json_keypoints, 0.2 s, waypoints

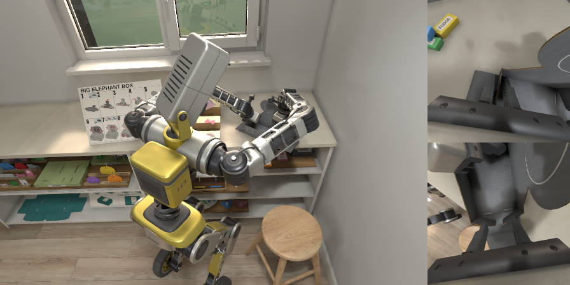R 561 -159 66, 1 14 -99, 100 -6 0, 48. L 604 -1 31, 61 1 -79, -6 -100 -6, 18. Base. Camera -441 -516 923, 59 45 -67, 57 -82 -5
{"right": {"points": [559.4, -175.8, 184.4, 527.0, -156.8, 65.5, 594.6, -161.1, 65.6]}, "left": {"points": [530.8, -2.7, 125.9, 602.7, -20.5, 29.6, 605.0, 17.7, 31.8]}, "base": [0.0, 0.0, 0.000]}

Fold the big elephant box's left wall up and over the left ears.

{"right": {"points": [559.6, -175.7, 178.7, 526.6, -157.0, 59.8, 594.6, -161.3, 59.8]}, "left": {"points": [530.5, -4.2, 124.1, 602.1, -23.1, 27.3, 604.8, 19.2, 30.3]}, "base": [0.0, -0.1, 0.000]}
